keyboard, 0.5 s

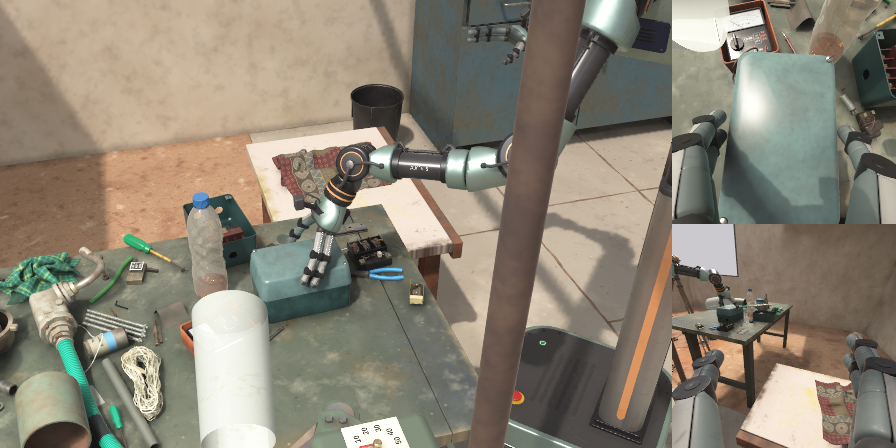R 412 848 2025, -86 7 -51, -51 -13 85, 126, tips 0 -75 146, 12 74 147, -12 74 147. L -72 975 1262, -48 86 -16, -31 1 95, 121, tips 0 68 146, 12 -69 147, -12 -71 147. Camera 1842, 0 58 82, 100 0 0

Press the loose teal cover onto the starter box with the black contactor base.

L> a1 r5 thumb 0 30 -4 index 0 -27 -5 middle 0 -20 -5
